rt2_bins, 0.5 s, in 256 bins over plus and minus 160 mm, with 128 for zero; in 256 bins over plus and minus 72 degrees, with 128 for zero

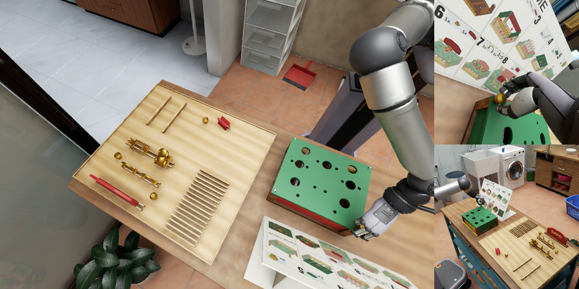R 549 -173 118, 0 1 -100, 81 -58 -1, 21, tips 7 22 104, 21 55 104, 3 56 105, -8 36 47. Base. Camera 722 -517 748, -46 -14 -88, -24 97 -3

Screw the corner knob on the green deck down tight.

0 126 128 128 128 128 209 156 132 124 129 127 133 129 128 131 128 128 126 134 128 128 128
